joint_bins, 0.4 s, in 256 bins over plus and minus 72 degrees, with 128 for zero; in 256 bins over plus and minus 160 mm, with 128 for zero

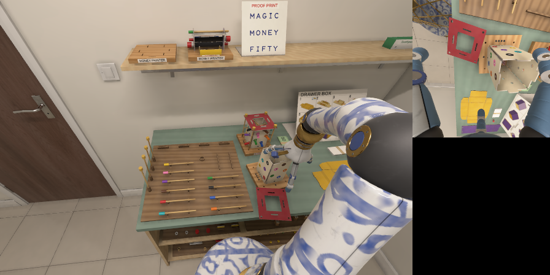R joints 47 15 24 112 -4 49 -5, 440 -179 1003, 10 0 -100, 95 -30 9, 142, tips 0 -99 136, 84 49 137, -85 49 136. Torso joints 534. Base. Head -2 43. Camera 23 149 1563, 73 -2 -68, -3 -100 0

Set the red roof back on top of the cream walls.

121 122 115 138 138 119 193 255 128 128 128 128 128 128 128 128 128 128 128 128 128 128 128
